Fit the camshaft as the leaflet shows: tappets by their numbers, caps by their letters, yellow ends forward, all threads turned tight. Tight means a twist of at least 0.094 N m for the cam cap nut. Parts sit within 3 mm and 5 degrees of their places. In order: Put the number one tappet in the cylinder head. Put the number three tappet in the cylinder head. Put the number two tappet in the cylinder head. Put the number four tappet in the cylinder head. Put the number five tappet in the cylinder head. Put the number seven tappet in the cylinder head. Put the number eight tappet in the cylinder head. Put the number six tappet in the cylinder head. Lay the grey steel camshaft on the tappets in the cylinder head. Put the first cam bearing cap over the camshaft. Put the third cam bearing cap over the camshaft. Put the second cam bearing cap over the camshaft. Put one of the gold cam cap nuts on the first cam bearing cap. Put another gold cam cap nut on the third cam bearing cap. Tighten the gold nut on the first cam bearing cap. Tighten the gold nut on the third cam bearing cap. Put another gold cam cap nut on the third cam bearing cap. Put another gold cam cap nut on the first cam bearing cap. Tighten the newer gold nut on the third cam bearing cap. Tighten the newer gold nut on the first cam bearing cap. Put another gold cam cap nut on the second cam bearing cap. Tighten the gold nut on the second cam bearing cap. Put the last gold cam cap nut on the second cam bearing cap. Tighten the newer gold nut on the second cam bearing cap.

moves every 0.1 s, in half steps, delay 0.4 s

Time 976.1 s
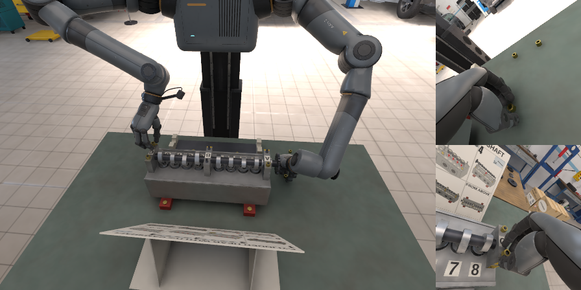C544 R443625388500600500450500413012t517532624i525561625m506562625r487540567e382528427 L567671387500600500512500401020t517472624i525435625m506436625r487460566e602561409

R500500500500514500500t501507498i500498499r500500497 Lt501500500i500505500m500506500
R498500499500526500500r500500497 Lt501497499i500501499m500502499
R498500496500558500500t501507498i500497499m500498499r500500497 Lt501491497i500502498m500502498r500500498
R498500496501588498500t501508498r500500497 Lt501486496i500503498m500503497r500500497
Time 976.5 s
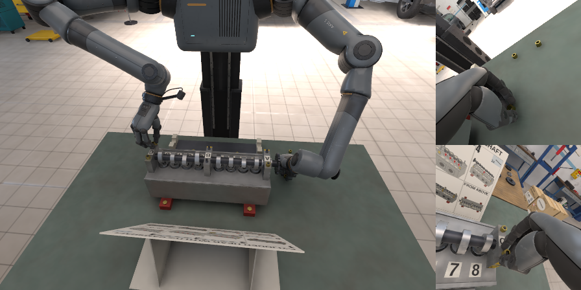C544 R443625388500600500448500415008t517533624i524558624m506559624r487540567e382529426 L568671387500600500512500401009t516468624i524442625m506442625r487460566e602561409

R498500496501602498500t502509497i500496499m500498499r500500497
R498500496500606500500t502510497m500498499r500500497e540546463 Lt501490497i500506498m500505498r500500497
R497502498502606501500t503511497i500496499m500497499e541514459 L498500499r500500497
R497502498503606499500r500501498e537490461 L498496499500498500500t500491497
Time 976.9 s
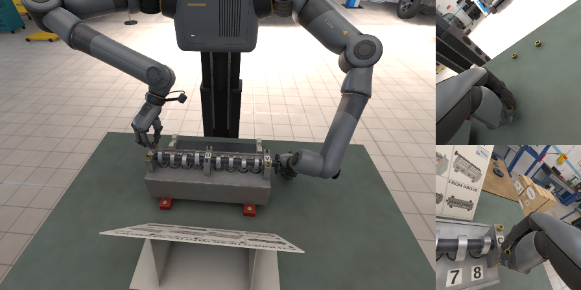C544 R443625388500600500429500430006t516534623i524557624m506558624r487540563e385533422 L568671387500600500512500401006t517467624i524444624m506444625r487460566e602561409

R497500498501606498500r500501498e525484473 L503476499500492500500r500500497
R497500498500606500500e510498492 L505452499500482500500e528462507
R496500500500606500500i500495499m500496499r500501499 L513426498500460500500
R496500500501606498500 L517406499500438500500r500499498
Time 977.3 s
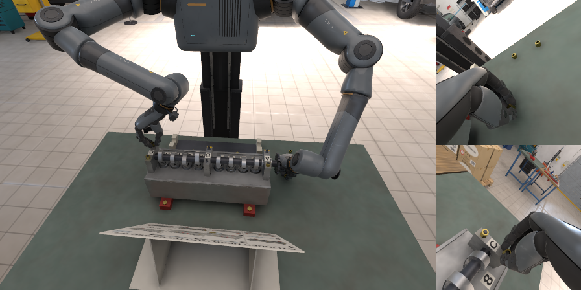C544 R443625388500600500400500501005t516535623i524556624m506558623r487540559e393541413 L568671387500600500512500401004t517464623i524443624m506444624r487460562e602561409

R495500501499606497500 L519394500502424501500
R496500502499608497500 L516388496502420501500
R497500501501608498500t502511497i500494498m500495498r500501499 L508386495500418500500r500499499
R497502501501606498500 L493386491500418500500
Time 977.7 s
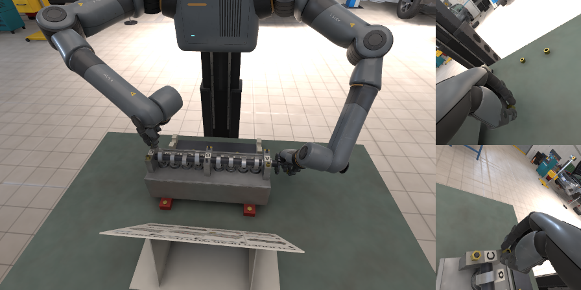C544 R443625388500600500431500572004t517536623i524557624m506558624r487541557e396542411 L569661387500600499528499404004t516465623i524443624m506444624r487460559e608554411

R496500502498606499500 L470394487502418501500
R497500501498606499500 L445408483502418501500
R499502502499604497500 L418440482500418500500
R499500502499604497500 L401470479499420502500
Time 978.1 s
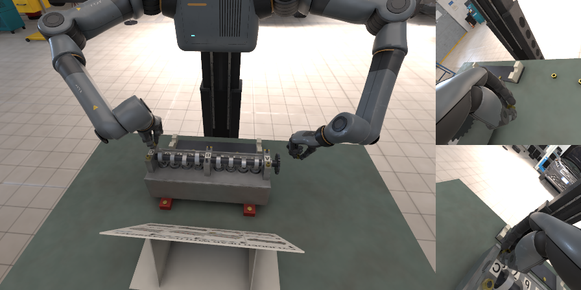C544 R442625388500600500505500600004t517536623i524557625m506557624r487542557e389546419 L572637386501600499577499436004t516465623i524443624m506444624r487458558e621536426

R499500502498604499500 L403490480499428502500
R500500500498602499500t502509497 L414500484500438500500
R500500500498602499500 L435508487499454502500e489506463
R500500500498602499500i500495498m500496498 L457516491499468502500e490508466
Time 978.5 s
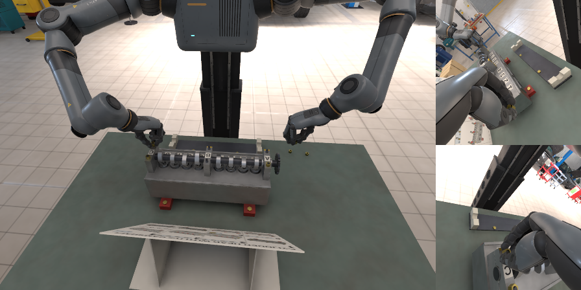C544 R442625389500600500575500566004t517536623i524557625m506557624r486543556e380545433 L561618383501600500600499492004t516465623i524443624m506444624r487458557e624521437

R500500500497582498500 L477512496499482502500e493504480
R500500500497560498500i499494498 L494506499e499502495
R500500500498550499500t501510497i499493498m500495498
R501500498500548500500
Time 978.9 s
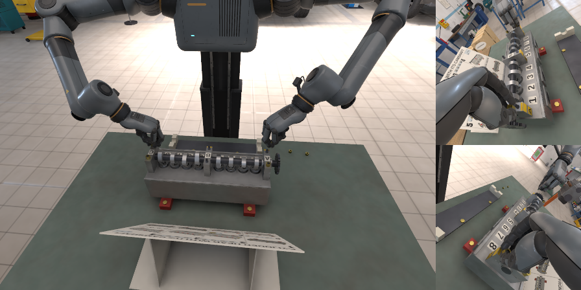C544 R442625389499600501600501493004t517536623i524557625m506557624r486543556e373538449 L543617379501600500593499537004t516465623i524443624m506444624r487458557e623522432

R501500498500536500500
R499498497498516499500
R498498499501504498500
hold
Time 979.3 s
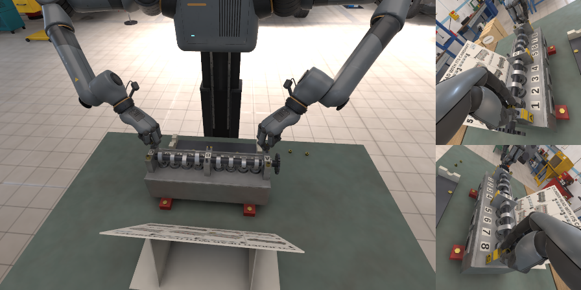C544 R443625389500600500580500440004t517537623i524557625m506557624r486543556e372529455 L540619379500600500589500545004t516465623i524443624m506444624r487458557e622523429

R498500499500500500500t502509497i500495498m500496498
hold
Rm500497498
Rt500504499i500497499m500498499 L500502500
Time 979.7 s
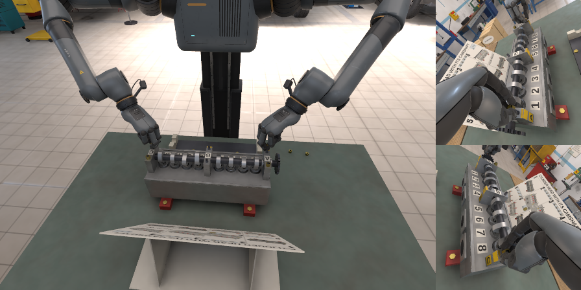C544 R443625389500600500573500431004t517536623i524557625m506557624r486543556e372528455 L540619379500600500589500545004t516465623i524443624m506444624r487458557e622523429

R499498497500498500500t499500500i500499500m500500501 L501506498
R499498497500494500500t500499500i500501500m500501500 L501508498
R498498499500492500500t500499500i500501500m500502500 L500508500
R498498499499480502500t500498500i500502500 L500508500
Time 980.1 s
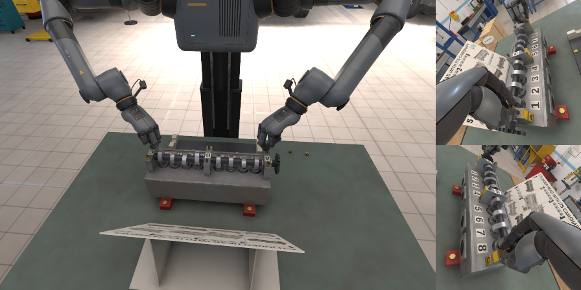C544 R443625389500600500573500431004t517536623i524557625m506557624r486543556e372528455 L540619379500600500589500545004t516465623i524443624m506444624r487458557e622523429

R498498499501460503500t500498500i500502500m500503500 L500506500
R500498500502446501500t500495500i501506499m500505500r500499504 L500504500
R500498500500438500500t500496500i501506499r500497506 L498504499
R498498499500422500500i500504500r500498507 L498506499
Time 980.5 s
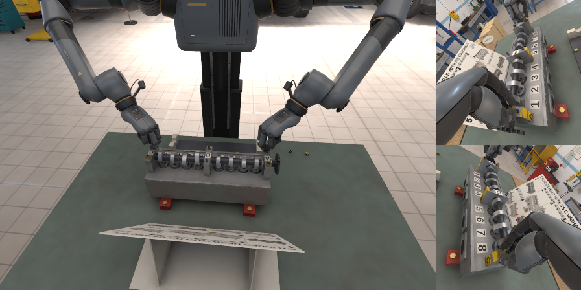C544 R443625389500600500575500434008t517534624i525559625m506558624r486543556e372528455 L541621379500600500589500545004t516465623i524443624m506444624r487458557e622524429

R498500499500404500500r500499506 L500506500
R498500499499396502500i500499500r500500504
R501500498499394502500r500500503 L501502498
R501500498501394503500
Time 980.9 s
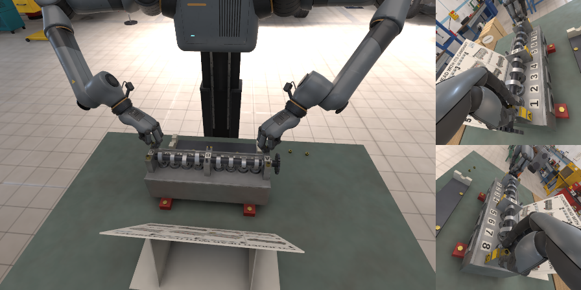C544 R442624389500600500594500466017t517530624i525564624m506563624r487541559e372533453 L540622379500600500589500545004t516465623i524443624m506444624r487458557e622525428

R498500499501394503500
R499500497500394504500
R501500498500392504500
R501500498500392504500
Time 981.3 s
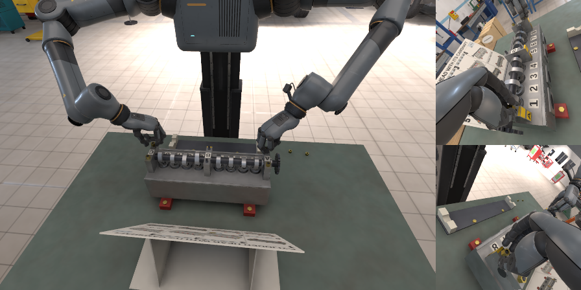C544 R442624389501600499592500540019t517529624i525565625m506564624r487540566e376543441 L540623378500600500589500545004t516465623i524443624m506444624r487458557e622525428

R501500498498394503500
R499500497498394503500
R498500499498392503500
R501502498498392503500
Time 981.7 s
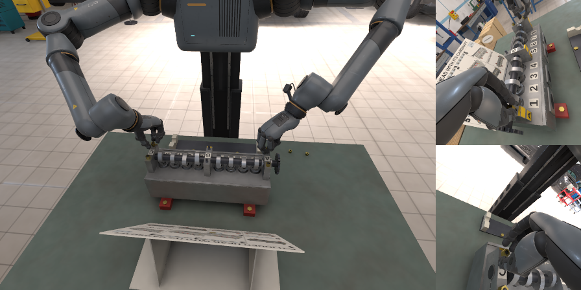C544 R442624388501600500534500594018t517529624i525565624m506564624r487540566e386547425 L540623378500600500589500545004t516465623i524443624m506444624r487458557e622525428

R501502498498394503500e524464468
R503500499498394503500
R503498499499394502500
R502498501499394502500
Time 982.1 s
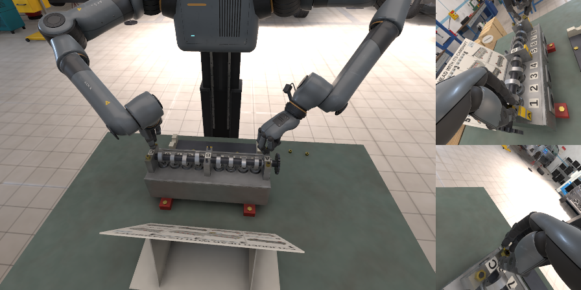C544 R442624388501600500447500585018t517529624i525565624m506564624r487540566e394544413 L540623378500600500589500545004t516465623i524443624m506444624r487458557e622525428

R499500502499394502500 L499500502
R501500503500394500500
R501500503500396500500
R502502501499396502500e470448531
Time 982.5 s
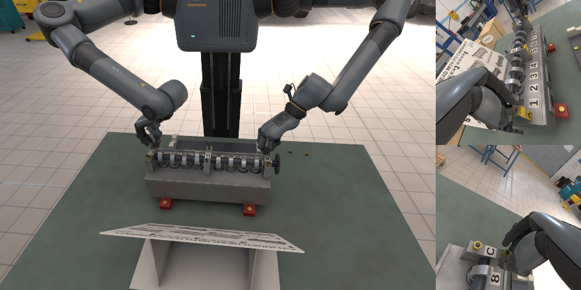C544 R443624388500600500404500529018t517529624i525565624m506564624r487540566e396537409 L541623378500600500589500545004t516465623i524443624m506444624r487458557e622525428

R500502500499396502500
R499502502499396502500
R500502504500400500500
R498500503500434500500
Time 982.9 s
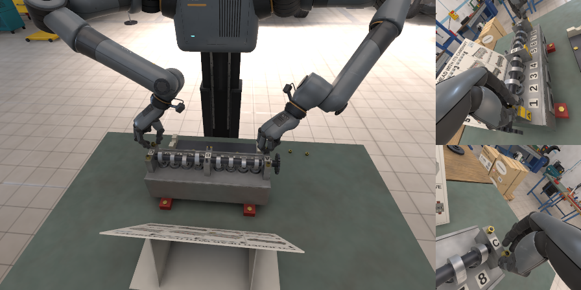C544 R443624388500600500413500451018t517529624i525565624m506564624r487540566e392528413 L540623378500600500589500545004t516465623i524443624m506444624r487458557e622525428

R497500501498476499500
hold
hold
R501500498500528500500t500503500i500499500m500499500
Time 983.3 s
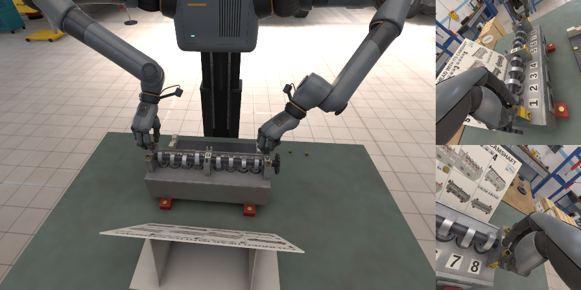C544 R443625388500600500473500404018t517529624i525565624m506564624r487540566e384517424 L540623378500600500589500545004t516465623i524443624m506444624r487458557e622525428

R500502500501550498500t500505500i500496500m500496500e524522459 L500502500
R501502498500538500500t500505500 L500506500
R501500498500516500500t500505500i500496500m500496500 L500506500
R500500500500508500500t500501500i500496500m500496500 L500502500500506500500
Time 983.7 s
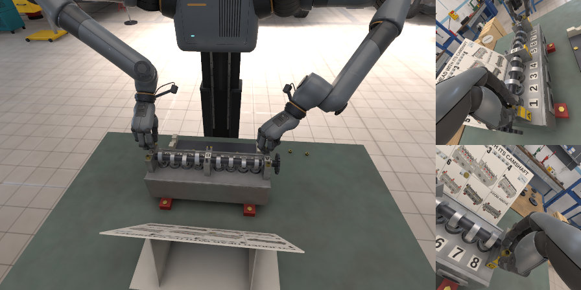C544 R443625388500600500484500401018t517529624i525565624m506564624r487540566e383516427 L540623378500600500589500545004t516465623i524444624m506444624r487458557e622525428

R500500500500508500500i500496500m500496500 L500502500500514500500
R501500498500512500500t500504499i500499500m500500499 L500502500500522500500
R501500498500524500500t501509497i500499499m500499499r500500498 L502502501500532500500
R499500497500558500500t501510497i500499499r500500497 L502502501500562500500
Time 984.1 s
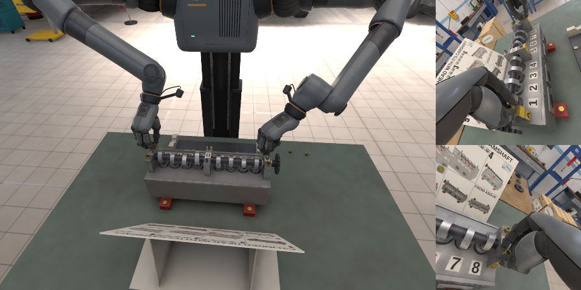C544 R443625388500600500459500409010t517533624i525560624m506559624r487540566e386519421 L540624378500600500590500544004t516465623i524444624m506444624r487458557e622526428

R498500496501592498500i500498499m500498499 L503502499500590500500
R499500495501606498500t501510497i500497499m500497499r500500497 L501502498502602501500
R499500495502608501500t501511497i500496499r500500497 L501502498501604498500
R498500496502610501500m500497499 L501502498498606499500
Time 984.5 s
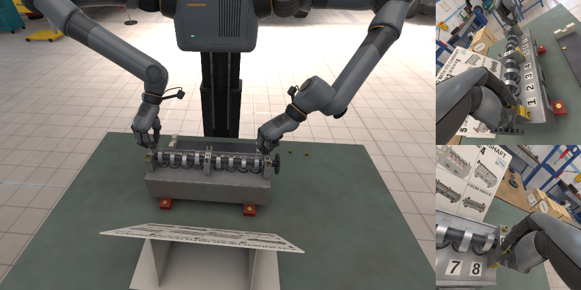C544 R443625388500600500444500417007t517535623i525559624m506558624r487540565e389523417 L541624379500600499597500523004t516465623i524444624m506444624r487458557e622530427

R497500498501610498500t502511497i500496499r500500497 L501500498500606500500
R495500497501608498500m500496498 L501500498501604498500e444518430
R496500500500608500500i500495498r500501497 L501502498499604497500
R496500500500610500500 L499500497499604497500
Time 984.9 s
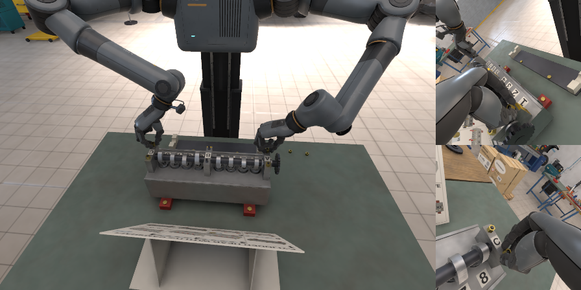C544 R443625388500600500404500471006t516536623i525558624m506558624r487540562e394532411 L541624378500600500591500458004t516465623i524444624m506444624r487458557e617537418

R496500500501610498500 L499500497499604497500
R496500500501608498500t502511497r500501499e478518526 L499500497498604499500
R496500502498608499500 L498500499498604499500e452482460
R496500502498610499500 L498500499498604499500t501491498i499507498r500499499
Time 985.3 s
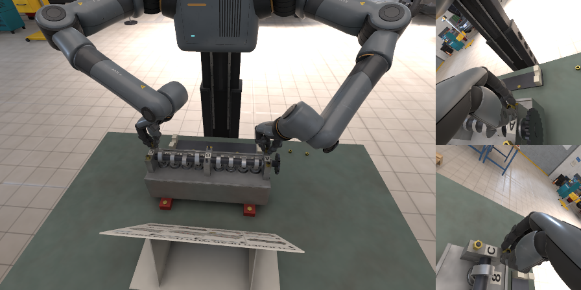C544 R443625388500600500414500550005t516536623i524558624m506558624r487541559e396541410 L541624378499600500533501406004t516465623i524444624m506444624r487458557e605542404

R496500502501610498500 L498500499500604500500
R498500503501610498500 L498500499500604500500
R499500502499610497500 L500500500498604499500
R501500503499610497500 L499500502497604501500
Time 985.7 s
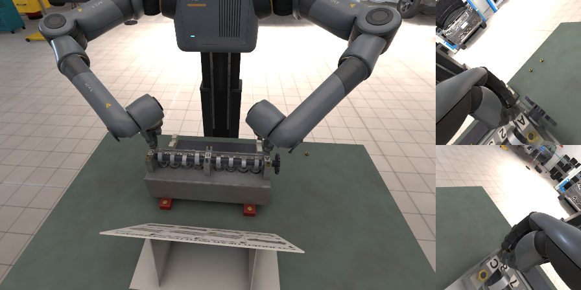C544 R443625388500600500478500598004t517537623i524558624m506557624r487542557e392546416 L540624378500600500456500410004t516465623i524444624m506444624r487458557e594541394

R501500503499608497500 L499500502500604500500
R501500503499608497500 L499500502500602500500
R502500501498610499500 L499500502502602501500
R502500501498610499500 L501500503502604501500e520452514
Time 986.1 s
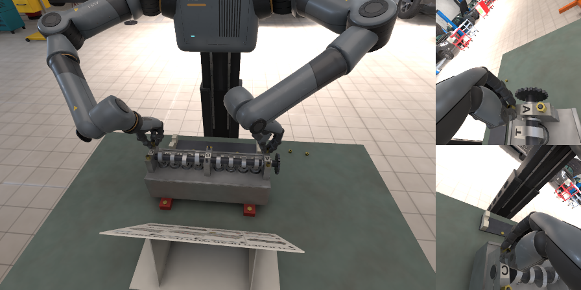C544 R442625388500600500565500576004t517537624i525558624m506558624r487542557e381546433 L540624378500600500402500478004t516465623i524444624m506444624r486457556e588534389

R502498501499604497500 L500500504500600500500
R503498499499582497500 L500500504500578500500
R503500499498560499500e495460513 L500500504502556501500
R501498498498548499500 L501500503502546501500
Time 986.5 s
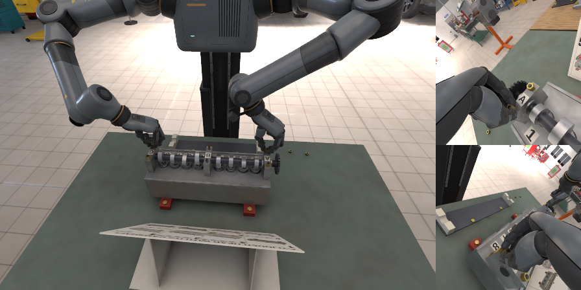C544 R442625389499600500599501514004t517537624i525558624m506557623r487542557e375542446 L540624378500600500411500546004t516465623i524444624m506444624r486457556e589527390

R501498498500546500500 L501500503500544500500
R501498498500538500500 L501500503500554500500
R501498498498520499500 L501500503502578501500
L501500505502576501500
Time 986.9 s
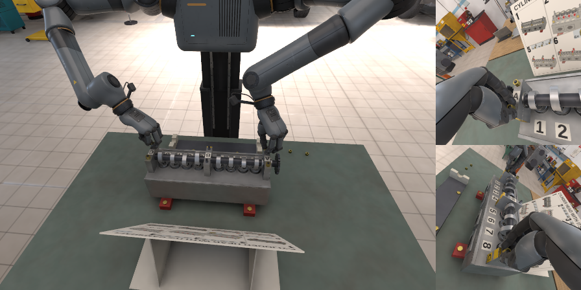C544 R442625389500600500586500448004t518537624i525558624m506557623r487542557e372530455 L539624378500600500458500591004t517464623i524444625m506444625r486457556e596517395

L501500505502540501500
Rt500510497r500501499 L501500503502510501500
L501500503
R501498498500498500500 Lt501491497i499510497m500507498
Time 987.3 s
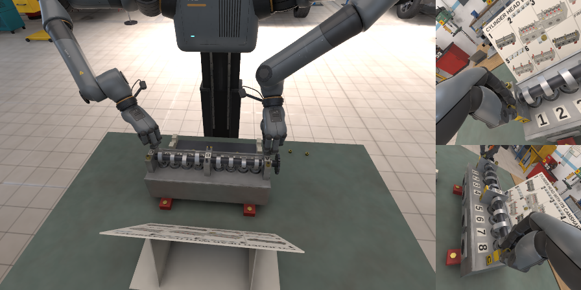C544 R443625389500600500572500431004t518537624i525558624m506557623r487542557e372527454 L540624378500600500506500600004t517464623i524444625m506444625r486457556e604511404

hold
hold
hold
R501498498500498500500t500506498i500498499m500498499 Lt500495498i500505498m500504498
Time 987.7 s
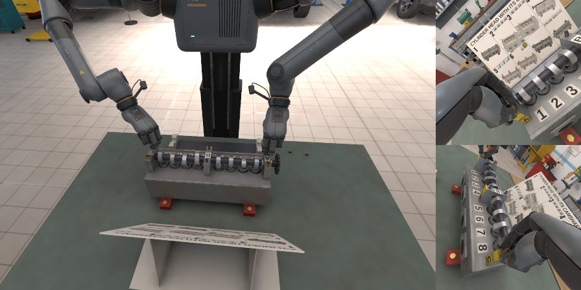C544 R443625389500600500572500431004t517537624i525558624m506557623r486543556e372527454 L540623379500600500518500598004t517464623i524443625m506444625r486457556e605510405

R501498498500496500500t500501500i500499500m500499500 L501500503502494501500t500499500i500501500m500501500
R501496498500494500500t500499500i500501500m500501500 L501500503502490501500t500501500i500499500m500499500
R501496498499488502500t500499500i500502500m500502500 L501498503500486500500t500501500i500498500m500498500
R498498499499468502500t500499500i500503500m500503500 L501500503500468500500t500502500i500498500m500498500
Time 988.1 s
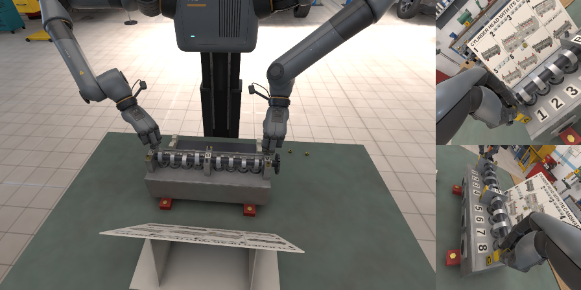C544 R443625389500600500572500431004t517537624i525558624m506557623r486543556e372527454 L540623378500600499518500598004t517464623i524444625m506444625r486457556e605510405

R497498501502450501500t500498499i500503500m500503500 L500500500500448500500t500503500i500498499m500498499
R498498499500444500500t500495499i500504500m500505500r500499503 L499500497501442498500t500506500i501492500m500493499r500501503
R498500499500436500500r500499505 L500500496501434498500t500504500i501493499m500492498r500501505
R497500501499416502500i500502501m500503501r500499505 L502500497500414500500i500495499m500495499r500501505
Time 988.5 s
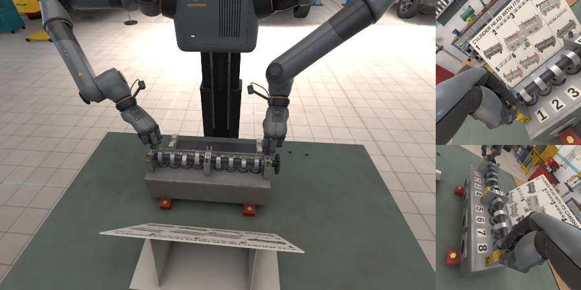C544 R443625389500600500578500437009t517534624i525560624m506559624r486543556e372529454 L540623379500600500509500600008t516466623i525441626m506441626r486457556e604512403

R498498499499400502500r500499505 L502500497498398499500i500500499m500499500r500501505
R499498497499394502500r500499505 L500500496498392499500i500502500m500501500r500501505
R500500496501394503500r500499504 L499500497500392500500m500502500r500501504e464546474
R499502497501394503500r500499503 L501500498500394500500r500501503
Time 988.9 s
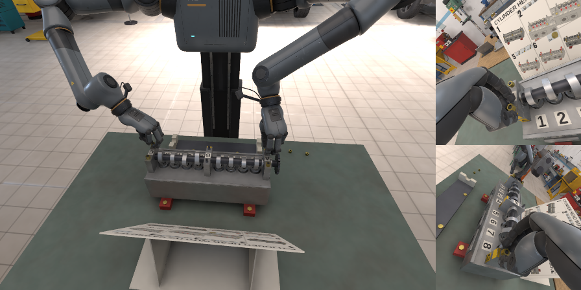C544 R442625389500600500598500480017t517530623i525564624m506564624r487542560e373536450 L540623378500600500461500592020t516471623i525434625m506434624r487458560e597519395

R498502499501394503500 L501500498500394500500
R500500500500394504500 L503500499500392500500
R501500498500392504500 L503500499500392500500
R501500498498392503500 L503500499500394500500
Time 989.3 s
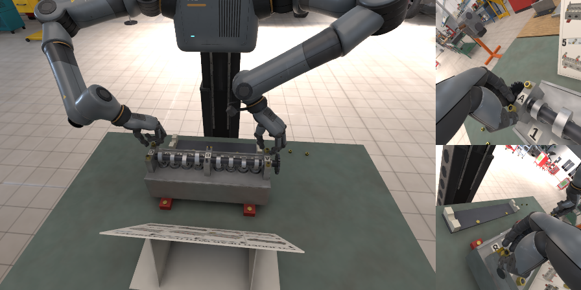C544 R442624389501600499588500547019t517529623i525564625m506565625r487541565e377543439 L540623378500600500410500544020t516471623i525435625m506435624r487459565e590528390

R501500498498394503500 L503502499500394500500
R501500498498394503500 L502502501499394502500
R501500498498394503500 L501500503499394502500
R501500498498392503500 L503498502500392500500
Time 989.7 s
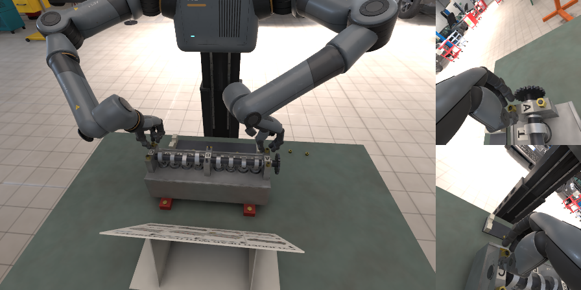C544 R442624388501600500527500596019t517529623i525564625m506565625r487540567e386546423 L540623378500600500407500464019t516471623i525435625m506436624r487460566e589537390

R501500498498392503500 L503500502500392500500
R500500500498394503500 L502500501498394499500e555494549
R502500501498394503500 L501500503497394501500
R502500501497394501500 L500500504497392501500
